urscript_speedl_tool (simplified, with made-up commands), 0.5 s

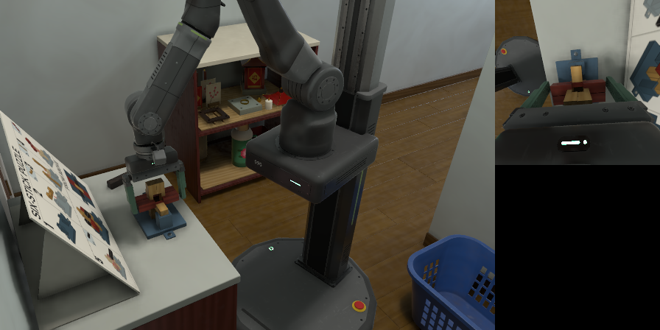R -192 672 849, 9 98 -15, -86 0 -51, 110. Camera 738, 2 55 83, 100 -3 0

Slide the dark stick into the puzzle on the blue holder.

speedl(in_tool([-0.041, -0.011, -0.092, -0.06, 0.17, 0.27]), a=5)
rq_move(93)
